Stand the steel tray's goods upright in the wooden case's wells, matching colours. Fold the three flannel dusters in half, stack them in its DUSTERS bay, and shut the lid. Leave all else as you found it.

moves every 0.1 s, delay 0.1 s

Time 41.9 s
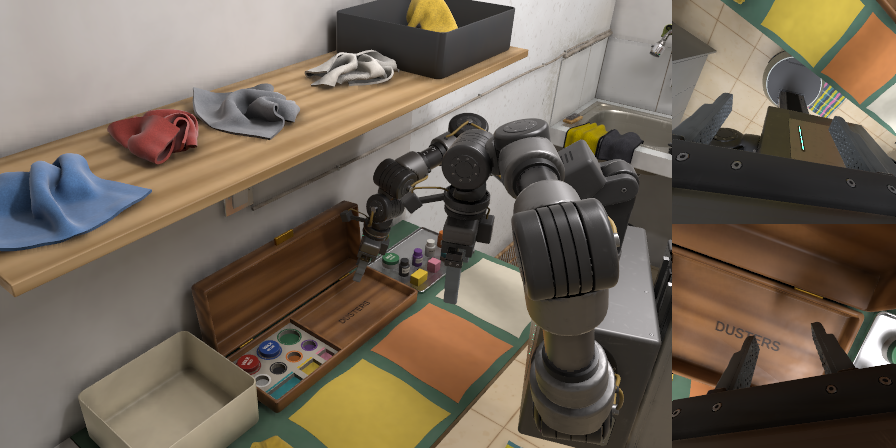C531 R516743596471596505517500599060e586659623 L548653461500600500532500595110e560594394

R529500543500501499500e539503519
R528500542500501498500
R528500540500501498500
R527500539
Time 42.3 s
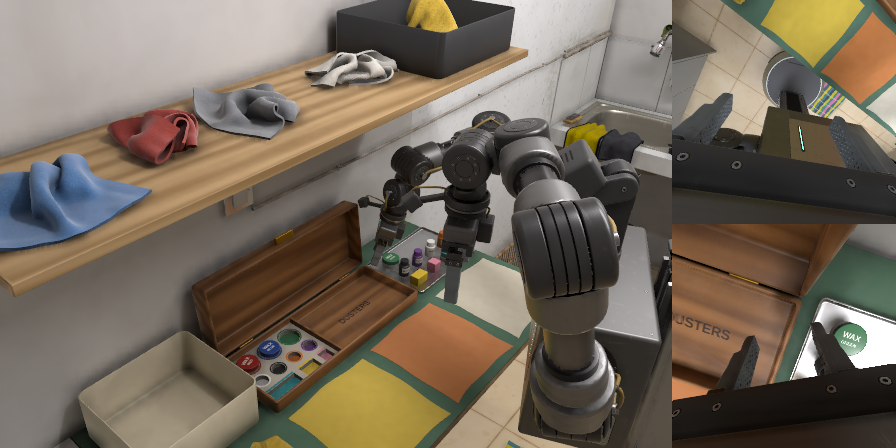C531 R528743615473596505518500598060e602661631 L548653461500600500532500595110e560594394

R523500535500501499500
R520501530500502499500
R515504522
R510507515e510502502
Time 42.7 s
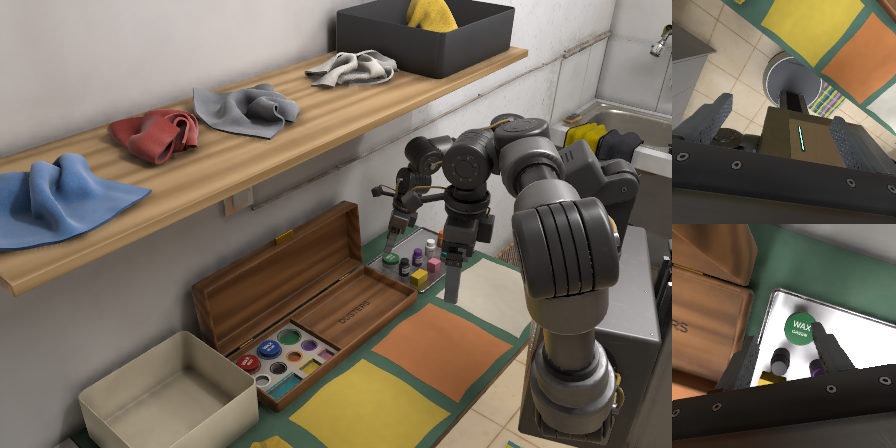C531 R537744628474596505520500598060e613665634 L548653461500600500532500595110e560594394

R505509508
R502508503
R500506501
R500502500
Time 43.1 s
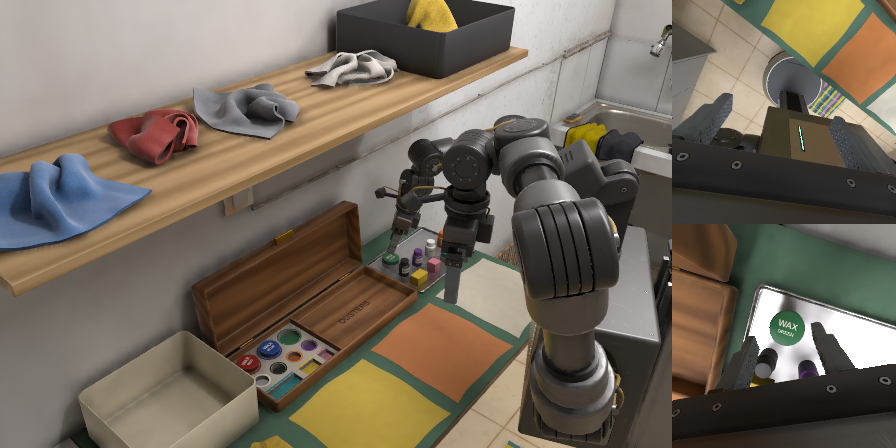C531 R538747630474597506520500598060e614665635 L548653461500600500532500595110e560594394

hold
hold
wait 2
R500504500
R500509500
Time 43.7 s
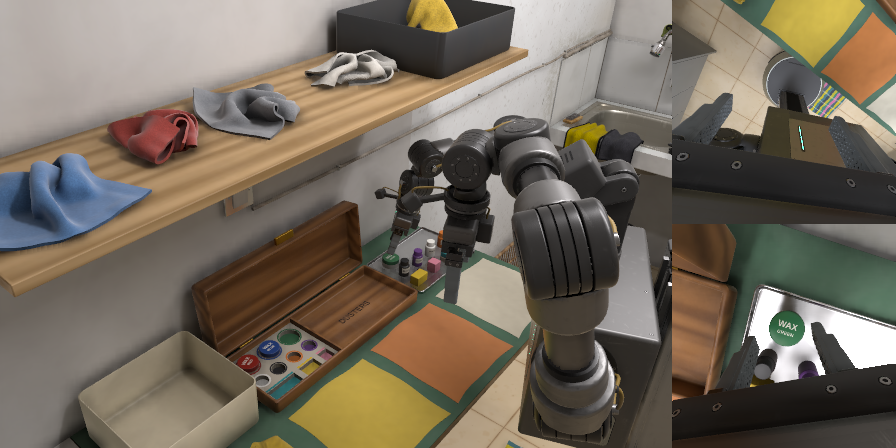C531 R538748630474596506520500598060e614666635 L548653461500600500532500595110e560594394

R500514500
R499516500
R499518501
R500516501
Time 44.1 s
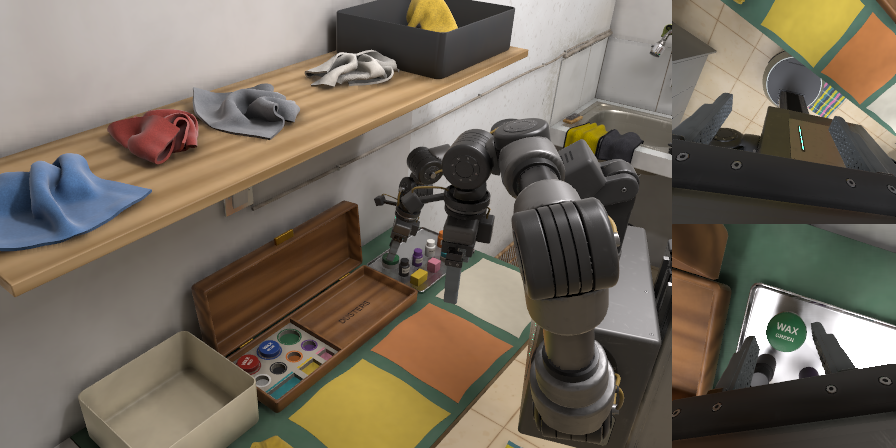C531 R538754630475597506520500598060e613669635 L548653461500600500532500595110e560594394

R500513500
R500509500500499500500
R500505500
hold
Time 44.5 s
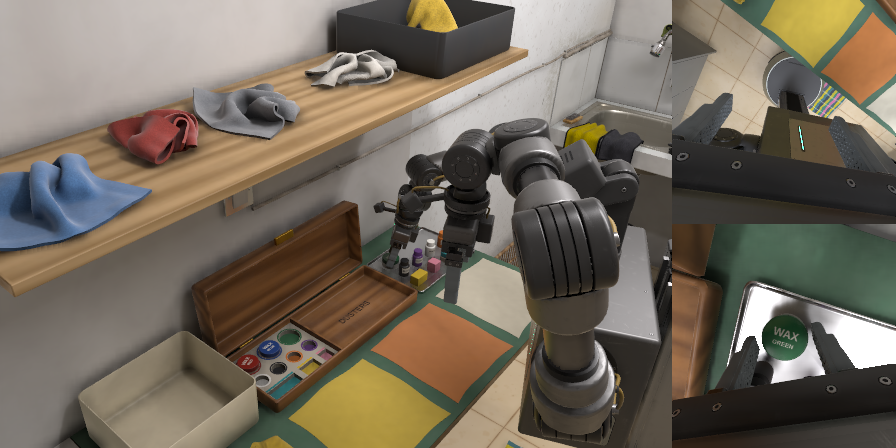C531 R538759630475597505519500598060e612671635 L548653461500600500532500595110e560594394

hold
R500500500500500500482
hold
hold
hold
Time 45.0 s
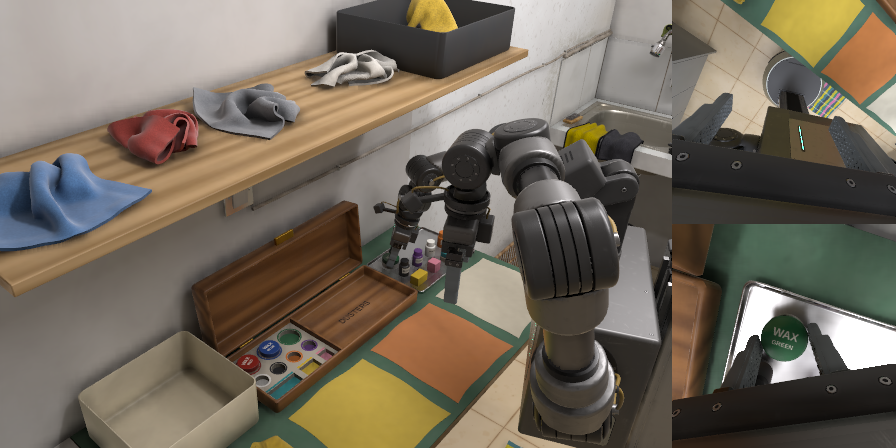C531 R538759630475597505519500598049e612671635 L548653461500600500532500595110e560594394

hold
hold
R500494499
R500487499
R500478500
